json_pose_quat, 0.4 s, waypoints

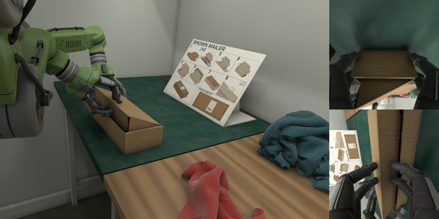R 419 2 98, 72 -21 -66, -63 19 -75, 25, tips 18 -20 145, 18 21 145, -18 21 145, -18 -20 145. L 504 139 40, -14 -48 -87, 96 -29 0, 105, tips 19 61 146, 18 -61 147, -18 -64 146, -18 65 146. Base. Camera -13 -538 371, 73 57 -38, 64 -76 9
{"right": {"position": [0.419, 0.002, 0.098], "rotation": [0.246, -0.544, 0.731, -0.329], "gripper": 0.025, "thumb": [0.018, -0.020, 0.145], "index": [0.018, 0.021, 0.145], "middle": [-0.018, 0.021, 0.145], "ring": [-0.018, -0.020, 0.145]}, "left": {"position": [0.504, 0.139, 0.040], "rotation": [0.155, 0.776, 0.576, -0.207], "gripper": 0.105, "thumb": [0.019, 0.061, 0.146], "index": [0.018, -0.061, 0.147], "middle": [-0.018, -0.064, 0.146], "ring": [-0.018, 0.065, 0.146]}, "base": [0.000, 0.000, 0.000]}

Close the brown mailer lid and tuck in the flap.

{"right": {"position": [0.416, 0.002, 0.102], "rotation": [0.173, -0.572, 0.766, -0.236], "gripper": 0.010, "thumb": [0.018, -0.018, 0.144], "index": [0.018, 0.017, 0.144], "middle": [-0.018, 0.017, 0.144], "ring": [-0.018, -0.014, 0.144]}, "left": {"rotation": [0.155, 0.776, 0.575, -0.208], "gripper": 0.126, "thumb": [0.019, 0.073, 0.147], "index": [0.018, -0.073, 0.147], "middle": [-0.018, -0.038, 0.155], "ring": [-0.018, 0.038, 0.155]}}
